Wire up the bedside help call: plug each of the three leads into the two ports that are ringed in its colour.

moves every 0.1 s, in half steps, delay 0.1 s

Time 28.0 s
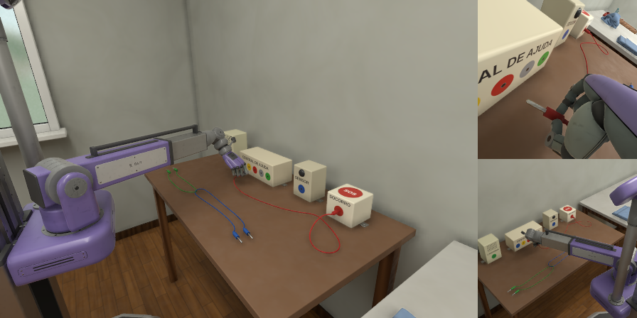C520 R496631540512599510560501420000t517536604i519558604m507533570r492529565l483531556e456581535

R508504519497524505500
R506502509498516502500
R504500501498508502500
R502498500
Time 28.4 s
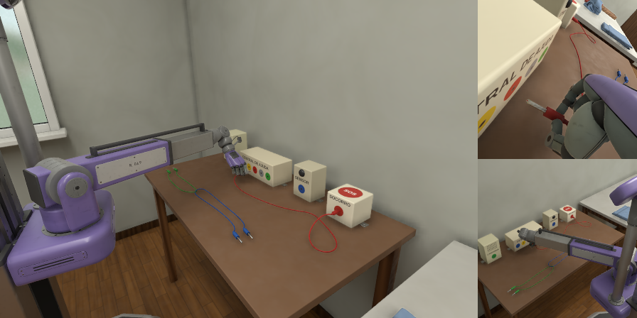C520 R498632543511599507548500412000t517536604i519558604m507533570r492529565l483531556e460581542

hold
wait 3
R501498496
hold
hold
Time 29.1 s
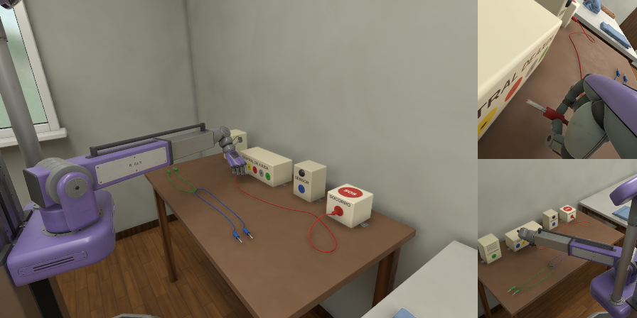C520 R498632543511599506548500412000t517536604i519558604m507533570r492529565l483531556e461581542

hold
R502496500500502500500
R507496503500504500500
R511494506502506500500
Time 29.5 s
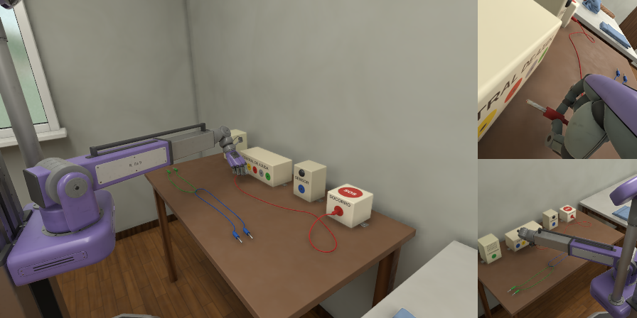C520 R499632544511599506547500412000t517536604i519558604m507533570r492529565l483531556e462581543

R514494507502508500500
R513494505502508500500
R511496504
R509496504
